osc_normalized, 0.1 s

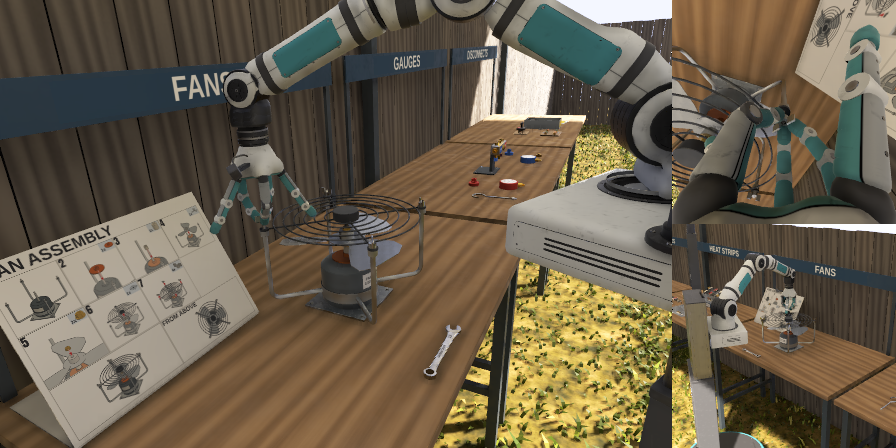R 588 421 224, -1 0 -100, 98 -20 -1, 10, tips 0 -13 146, 100 -33 140, 7 11 146, -8 11 146, -96 -31 142. Base. Camera -226 779 526, 78 -51 -35, -57 -82 -6

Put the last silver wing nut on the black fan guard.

[0.002, 0.002, -0.006, 0.000, 0.000, 0.000, 1.00, 0.000, 0.000, 0.000, 0.000, 0.000, 0.000, 0.000, 0.000, 0.000, 0.000, 0.000, 0.000, 0.000, 0.000, 0.000, 0.000, 0.000, 0.000]
